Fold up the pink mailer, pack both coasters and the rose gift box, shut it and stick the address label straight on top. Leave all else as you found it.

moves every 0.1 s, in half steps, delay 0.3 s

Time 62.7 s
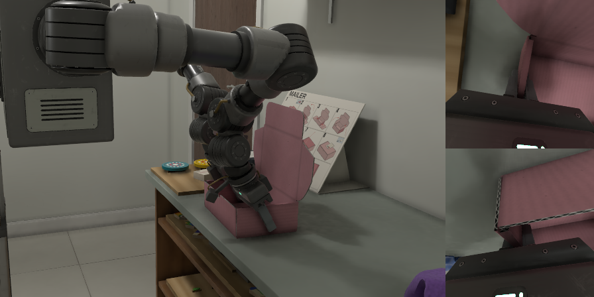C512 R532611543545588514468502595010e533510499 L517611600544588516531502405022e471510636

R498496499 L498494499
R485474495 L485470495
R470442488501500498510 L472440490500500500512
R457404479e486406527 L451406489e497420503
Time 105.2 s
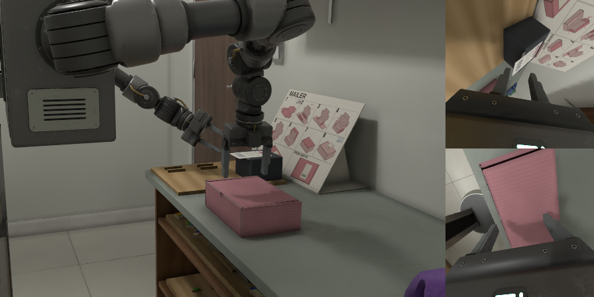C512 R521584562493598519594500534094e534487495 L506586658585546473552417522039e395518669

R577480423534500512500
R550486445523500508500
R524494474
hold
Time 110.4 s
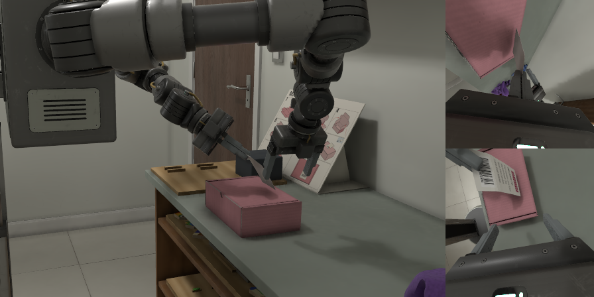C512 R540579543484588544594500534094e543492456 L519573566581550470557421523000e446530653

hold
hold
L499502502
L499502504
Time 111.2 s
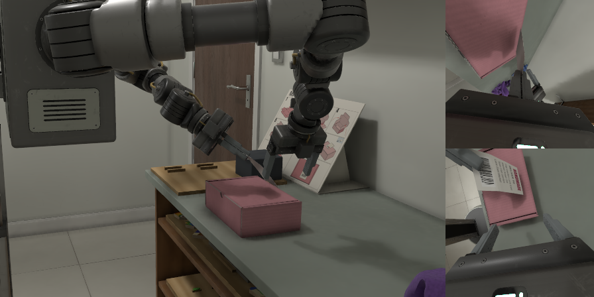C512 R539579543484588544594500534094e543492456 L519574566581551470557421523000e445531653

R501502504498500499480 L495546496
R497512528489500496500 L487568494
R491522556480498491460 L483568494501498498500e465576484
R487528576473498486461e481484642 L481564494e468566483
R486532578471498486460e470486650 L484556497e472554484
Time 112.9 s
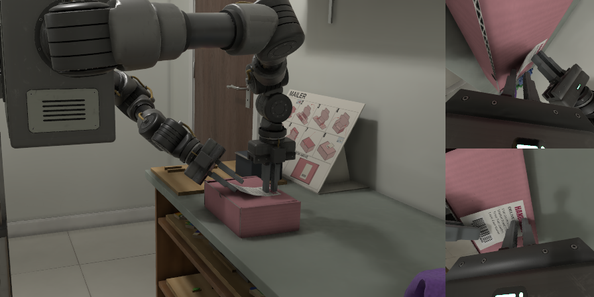C512 R533597569500600507593497536011e526497510 L514592564581550471557421523015e435550648

L486492493
L470484490
L458476494
R501506498 L452472509501500503504
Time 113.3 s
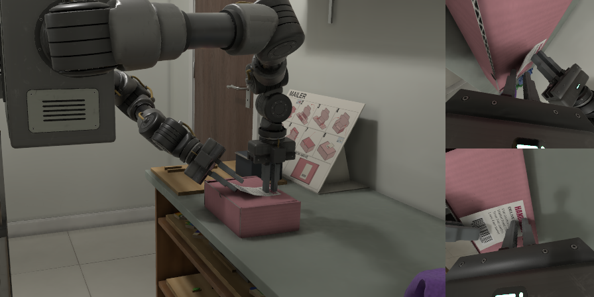C512 R533597569500600507593497536011e526497510 L513591563581550471557421523015e435551648

R499498497 L444466546502504511500
R493490496 L439462587506506521515
R475490487 L442456620507506528500
R459494484 L449454630508506532515
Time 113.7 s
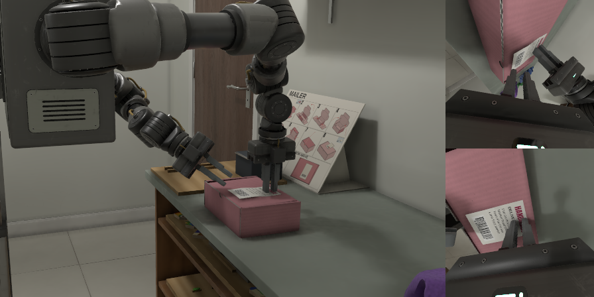C512 R533597569500600507593498536011e526497510 L503585568579554470560423521026e430548652

R461508484 L461452637507506534500
R480516491 L472454632507506534500
R495516496 L483470592504504525500
R500506500 L493486546
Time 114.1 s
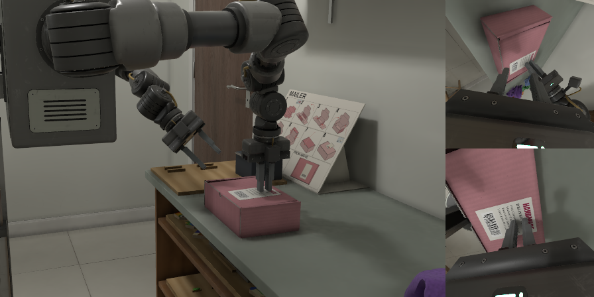C512 R527596567500600507593497536011e528496508 L495578588568567470573433516046e422514667

R498498499
R492490497
R474490489e502482494
R457494483
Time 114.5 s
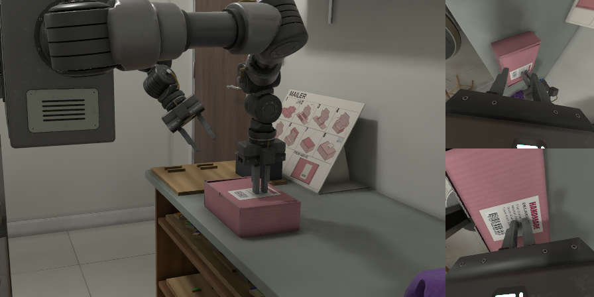C512 R527597567500600507593497536011e528496508 L493574600560574470579441513046e414504669

R463508485
R479518493
R496516499
hold
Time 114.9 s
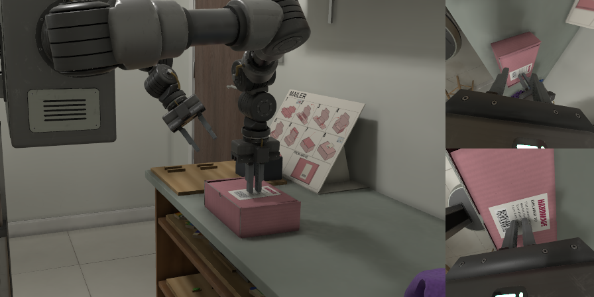C512 R521596564500600507593497536011e528494507 L493574600560574470580441513046e414503669

R498498499
R492490497
R474490489
R459494484
R461508484
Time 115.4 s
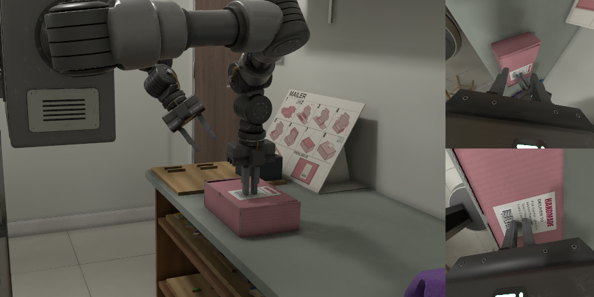C512 R520597564500600507593498536011e528495507 L493574600560574470580441513046e414503669

R480518491
R496516499
R502504501
R502486501
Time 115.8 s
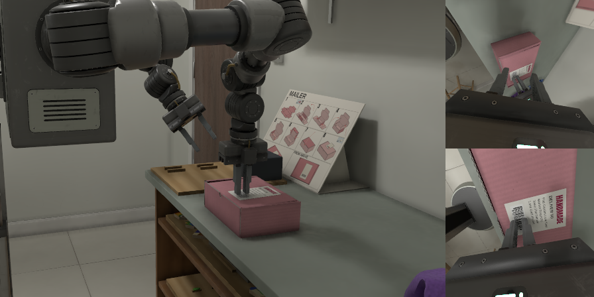C512 R514597561500600507593497536011e529496506 L493574600560574470580441513046e414503669

R504460495504498501517
R521426469513498506500e534444427
R539406435524500510532
R557408403533500515500
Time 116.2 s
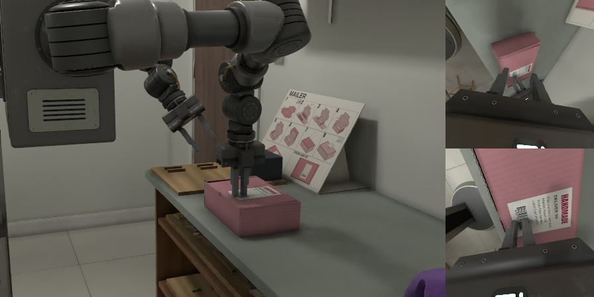C512 R514596561500600507593498536011e529494505 L493574600560574470580441513046e414503669

R560424387536500519520
R563442378534498518500e537494269
R559456383532498517500e513508291
R540472421521500512500 L499500502
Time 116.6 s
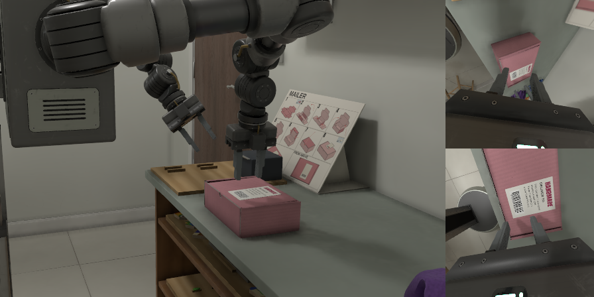C512 R521580549493597522593498536050e540485474 L493574600560574470580441514046e414503669

hold
R501498496
hold
hold
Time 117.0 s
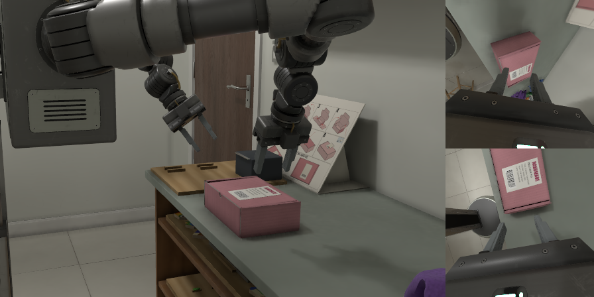C512 R531572530484590540593500537059e542486445 L493574599560574470580441513046e414503669

hold
hold
L499498496
hold
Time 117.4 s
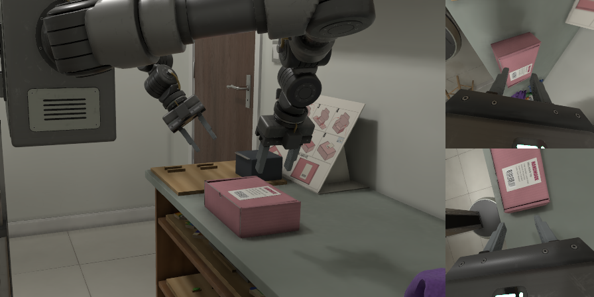C512 R531572531484591539593501537059e542486445 L493574600560574470580441514046e414503669

L501500498
hold
hold
hold
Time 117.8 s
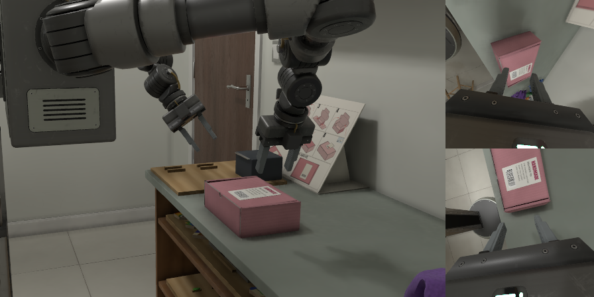C512 R531572531484591539593501536059e542486445 L493574599560574470580441513046e415503669

hold
R500500500
hold
hold
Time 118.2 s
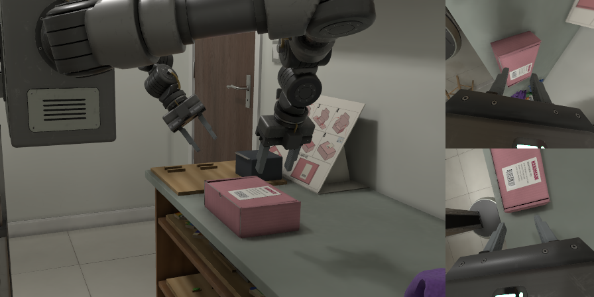C512 R531572531484591539593501536059e542486445 L493574599560574470580441513046e415503669

hold
hold
hold
hold
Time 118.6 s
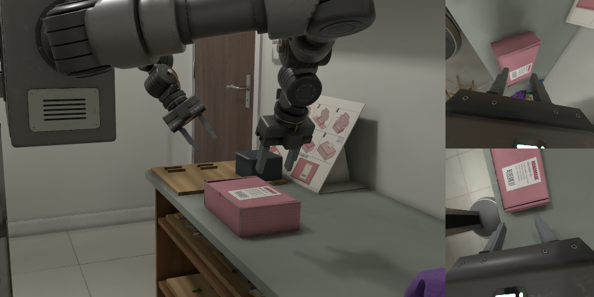C512 R531572531484591539593501536059e542486445 L493574599560574470580441513046e415503669

hold
hold
hold
hold
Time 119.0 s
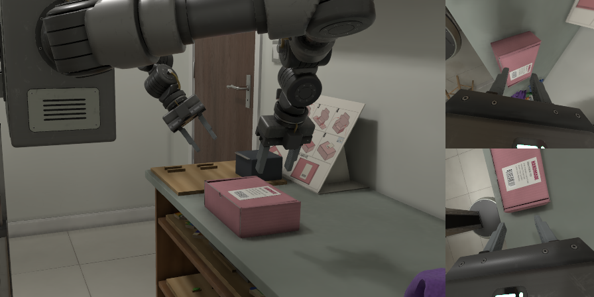C512 R531572531484591539593501536059e542486445 L493574599560574470580441513046e415503669

done
